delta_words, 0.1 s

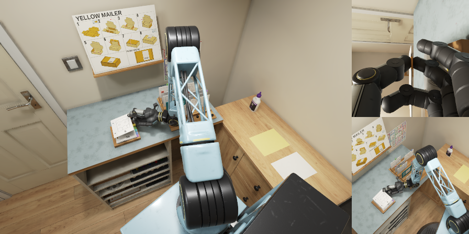R -273 799 699, -97 18 18, 18 98 3, 0, tips 0 -9 175, 30 19 178, 0 11 175, -30 -25 119. Camera 907, 0 76 65, 100 0 0

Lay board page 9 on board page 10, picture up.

R down 8 ccw 1t500514494i500500500m500478488r500500500
